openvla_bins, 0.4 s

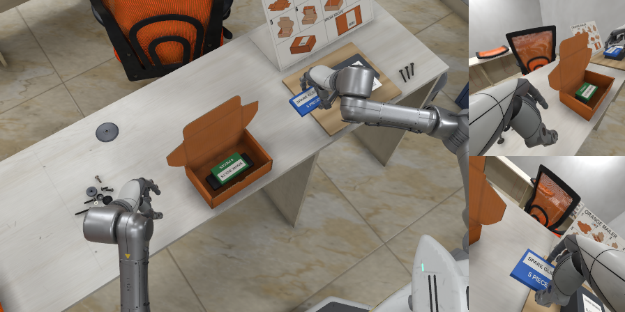R 230 -178 1421, -3 41 91, -56 -76 33, 40, tips 12 11 134, 16 86 135, 7 48 68, -11 46 60. L -200 122 1247, 43 35 83, 19 86 -47, 31, tips 13 -18 134, 16 -83 136, 7 -47 80, -11 -44 71. Base. Camera 1302, -1 -47 -88

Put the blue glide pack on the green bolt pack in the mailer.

83 202 90 133 124 127 61 128 128 128 128 128 128 128 128 128 128 128 128 128 128 128 128 128 128 76 128 128 128 128 128 128 128 128 128 128 128 128 128 128 128
